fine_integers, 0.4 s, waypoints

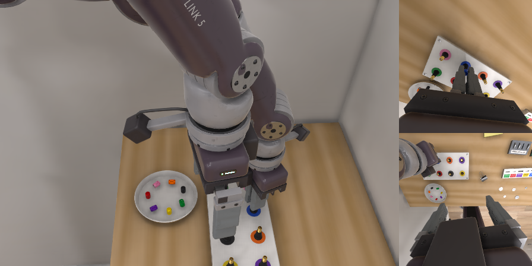R 413 -10 258, 0 0 -100, 0 -100 0, 94. L 530 101 55, 0 0 -100, 19 -98 0, 9. Camera 318 -321 718, 16 67 -72, 97 -23 0
41345,-987,25815,31406,-8,-27,9400,53010,10098,5478,31245,3056,67,930

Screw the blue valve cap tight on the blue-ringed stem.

41366,-999,25807,31408,-8,-15,9400,53020,10112,5384,31432,641,58,27
